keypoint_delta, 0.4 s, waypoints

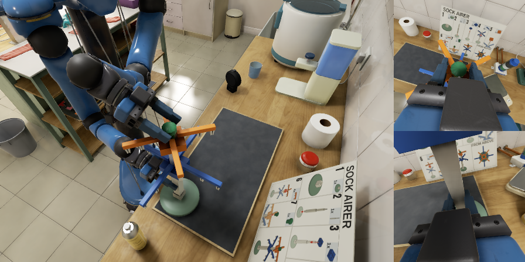R -72 688 350, 84 27 -48, -49 0 -87, 26. L -67 397 347, 80 53 -28, -33 0 -94, 53. Base. Camera 1832, 0 76 65, 100 0 0

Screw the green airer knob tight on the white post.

R500502500496497490508497511 L494499468536500586488500547 B500500500
